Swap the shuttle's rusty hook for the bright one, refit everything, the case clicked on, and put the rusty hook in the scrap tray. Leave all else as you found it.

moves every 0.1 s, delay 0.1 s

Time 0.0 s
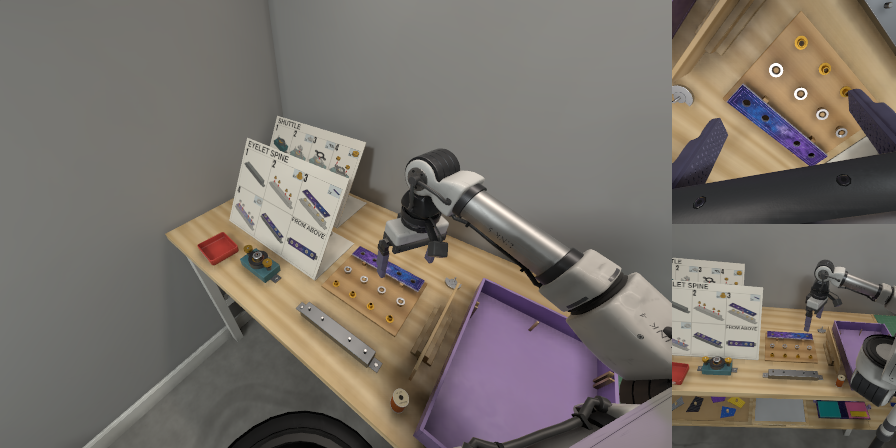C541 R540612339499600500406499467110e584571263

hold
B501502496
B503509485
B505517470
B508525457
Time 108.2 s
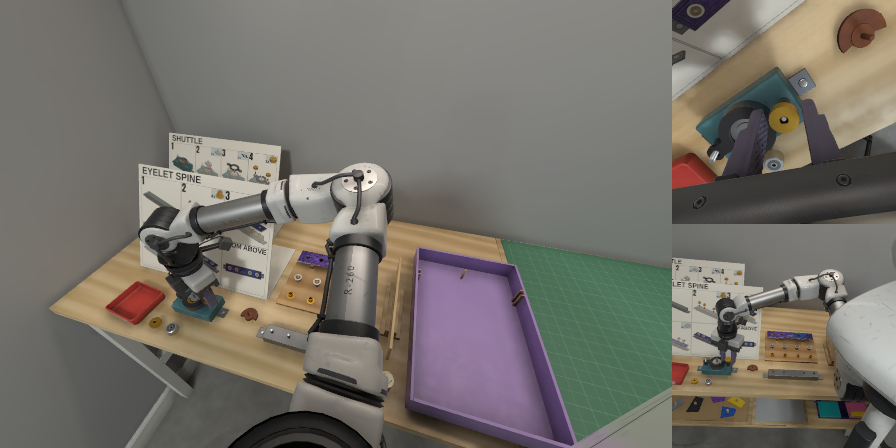C541 R425639335500600500590500456032e513562332

R500500500500447500500
R500500500500448500500
R500500500500448500500
R500500500501447500500
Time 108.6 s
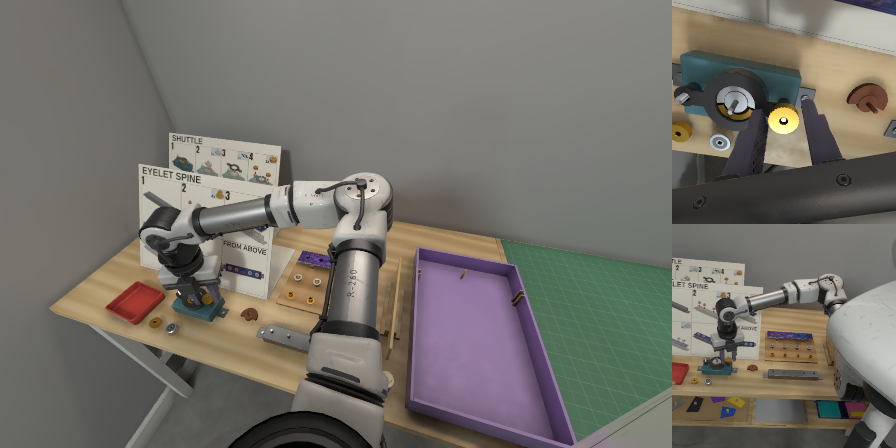C541 R425639335500600499595500533032e514566333

R500500500501447499500
R500500500500447499500
R500500500500447499500
R500500500500448500500
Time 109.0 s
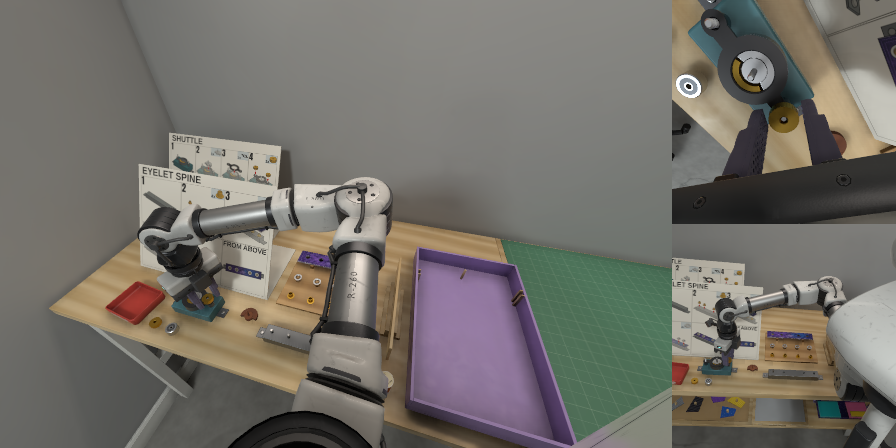C541 R425639335500600500543500590032e514568333

R500500500500448500500
R500500500500447499500
R500500500500447499500
R500500500500447500500e500510501
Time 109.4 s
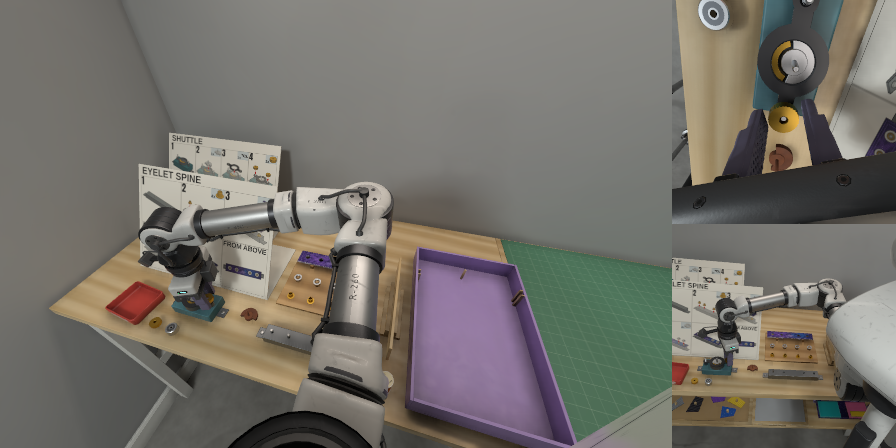C541 R425639335500600500467500594032e514570334

R500500500500448500500
R500500500500448499500
R500500500500447499500
R500500500500447499500
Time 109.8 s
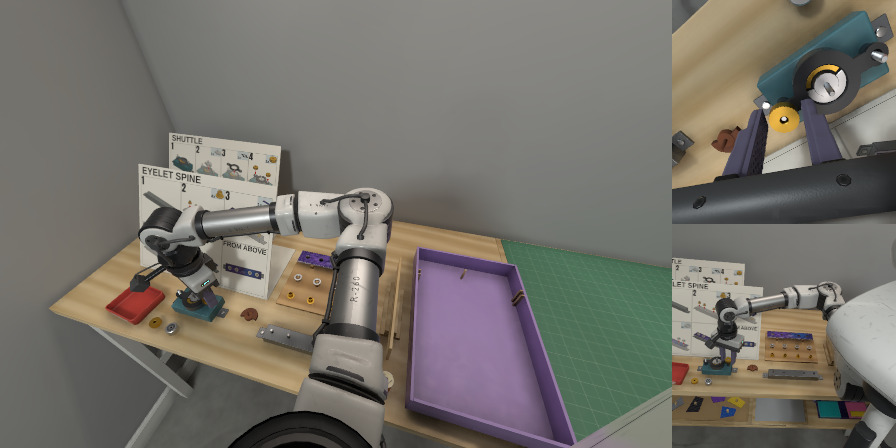C541 R425639335500600500410500544032e514573334

R500500500500447500500
R500500500500447500500
R500501500500451499500
R500501500500470499500
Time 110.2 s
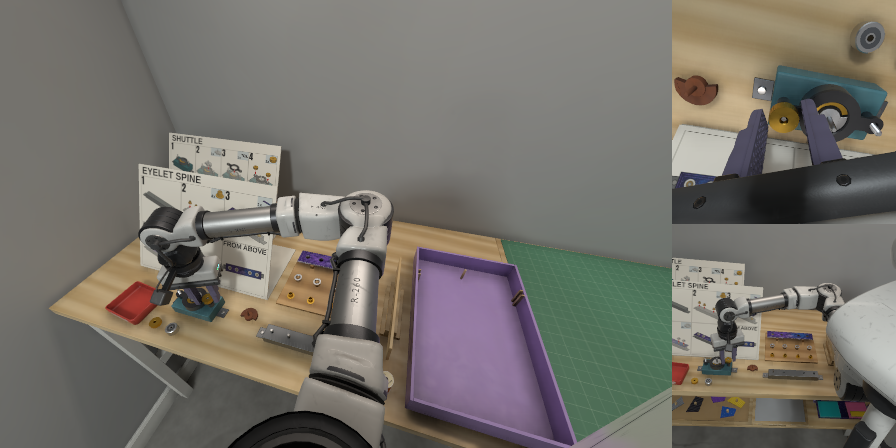C541 R425639335499600500406499467032e515574334

R500500500500489500500
hold
R500500500500500500468
hold
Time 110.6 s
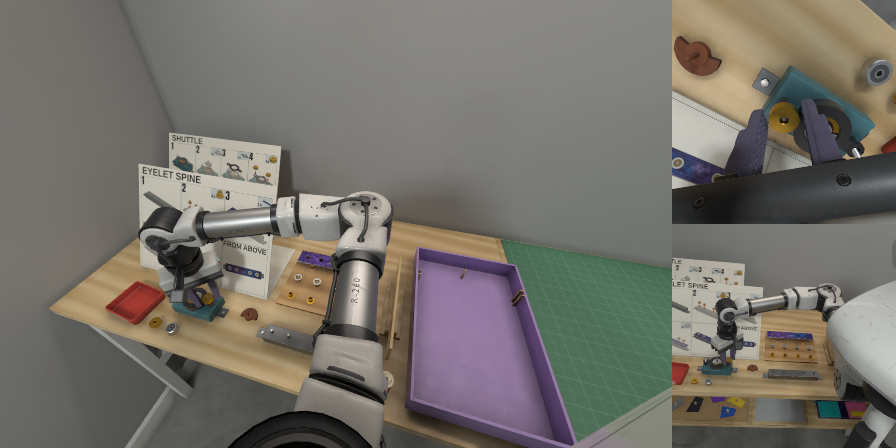C541 R425639335500600500413500451032e515574334

hold
hold
hold
hold
R500500500500504500500
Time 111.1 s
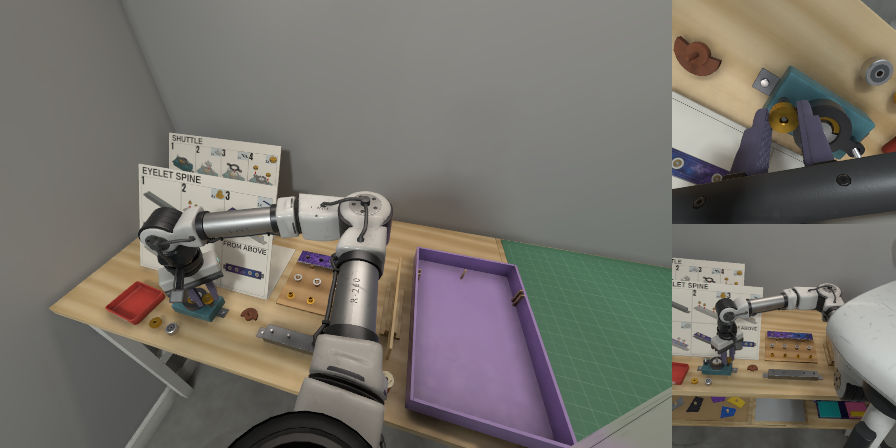C541 R425639335500600500413500451024e515574334

R500500500500522500500
R500500500500541500500
R500500500500551501500
R500500500500553501500
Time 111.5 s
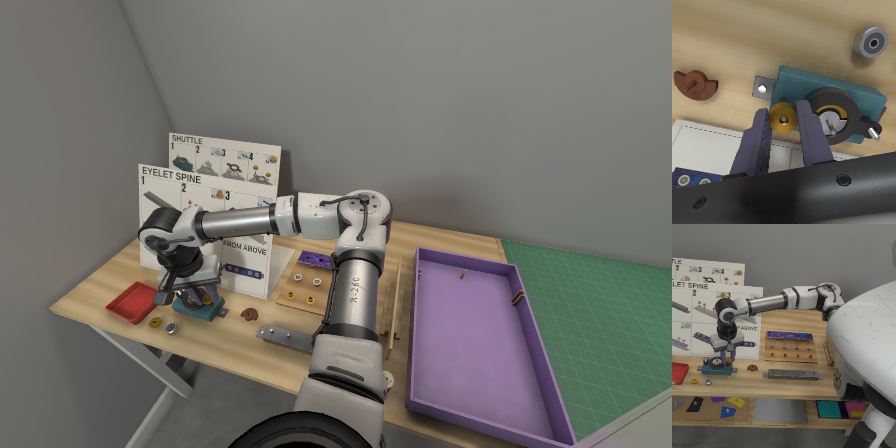C541 R425639335500600500400500500024e514573334

R500500500500552501500e501501500
R500500500500552501500
R500500500500553501500
R500500500500553501500
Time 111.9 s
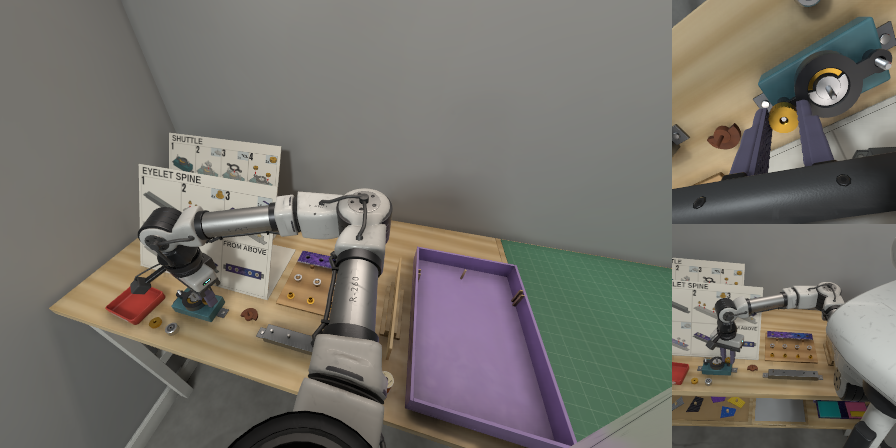C541 R425639335501600500429501570024e514572334

R500500500500553501500
R500500500501553501500
R500500500501553501500
R500500500501552501500
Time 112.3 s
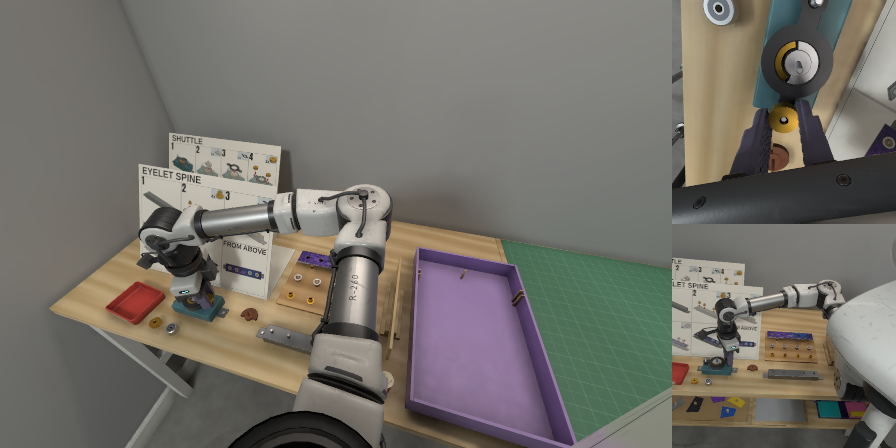C541 R425639335500600499500501600024e514570334

R500500500501552501500
R500500500501553500500
R500500501500553500500
R500500501500553500500
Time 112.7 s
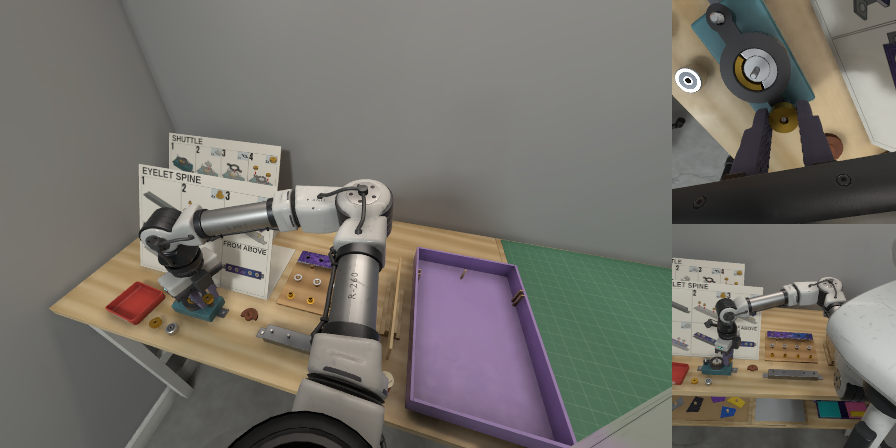C541 R425639335500600500570500571024e514567333

R500499501500553501500
R500499501500553501500
R500499501500553501500
R500499501500553500500
